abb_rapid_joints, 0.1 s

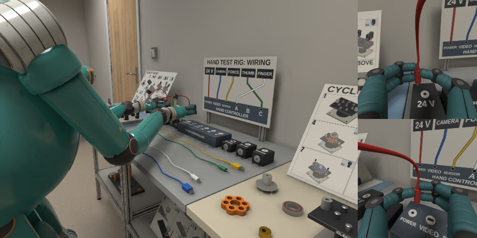R joints 44 -3 -30 71 122 23 -26, 648 104 916, 93 36 1, 36 -93 11, 5, tips 0 -12 128, 12 10 130, -12 11 129. L joints 24 2 16 94 30 -17 53, 644 299 912, 100 1 2, 1 -99 -12, 5, tips 0 13 128, 12 -9 130, -12 -10 130. Torso joints 469. Base. Camera 26 -729 1126, 54 80 -25, 83 -56 1
T_ROB_R: MoveAbsJ [43.9,-3.3,-30.2,71.1,121.9,22.9,-25.6], vmax, fine, tool0;
T_ROB_R: g_MoveTo 5.3;
T_ROB_R: Set_thumb [0.0,-12.1,127.9];
T_ROB_R: Set_index [11.5,9.7,129.6];
T_ROB_R: Set_middle [-11.5,11.0,129.3];
T_ROB_L: MoveAbsJ [24.1,2.4,15.6,94.0,30.4,-16.7,53.1], vmax, fine, tool0;
T_ROB_L: g_MoveTo 5.2;
T_ROB_L: Set_thumb [0.0,12.5,128.3];
T_ROB_L: Set_index [11.5,-9.2,130.0];
T_ROB_L: Set_middle [-11.5,-10.4,130.0];
Set_torso [469.3];
Set_base [0.0,0.0,0.0];

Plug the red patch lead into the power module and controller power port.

T_ROB_R: MoveAbsJ [45.6,-5.6,-29.2,64.6,113.0,21.2,-17.1], vmax, fine, tool0;
T_ROB_R: g_MoveTo 0.0;
T_ROB_R: Set_thumb [0.0,-2.4,122.2];
T_ROB_R: Set_index [11.5,1.1,125.1];
T_ROB_R: Set_middle [-11.5,2.8,125.1];
T_ROB_L: MoveAbsJ [25.0,3.3,15.1,90.1,32.4,-14.3,51.9], vmax, fine, tool0;
T_ROB_L: g_MoveTo 0.0;
T_ROB_L: Set_thumb [0.0,2.2,121.6];
T_ROB_L: Set_index [11.5,-0.2,125.1];
T_ROB_L: Set_middle [-11.5,-0.6,124.8];
